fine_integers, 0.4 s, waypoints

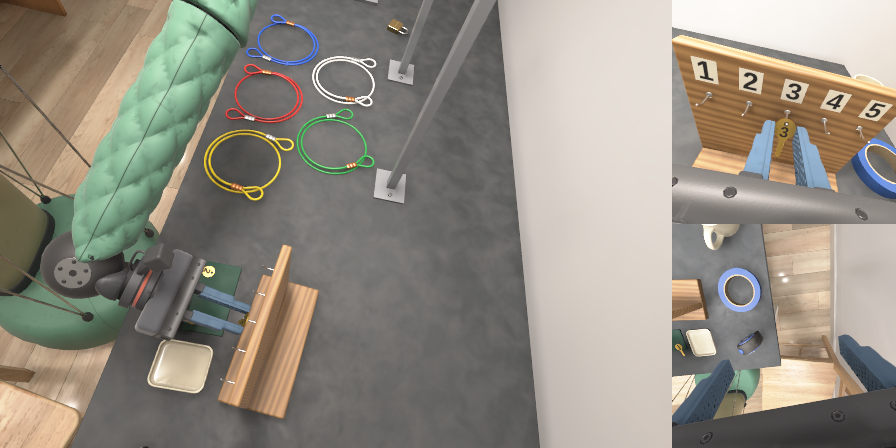R 611 -645 313, 0 0 -100, 0 -100 0, 110. L 648 -310 131, 91 -18 -37, -20 -98 0, 21. Camera 714 -434 694, 11 46 -88, 99 4 15
61079,-64474,31337,-31403,-13,16,11000,64822,-31017,13147,25017,-2457,16915,2054

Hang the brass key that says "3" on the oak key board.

61093,-64466,31326,-31410,-9,2,11000,65414,-31094,12881,25017,-2459,16906,0
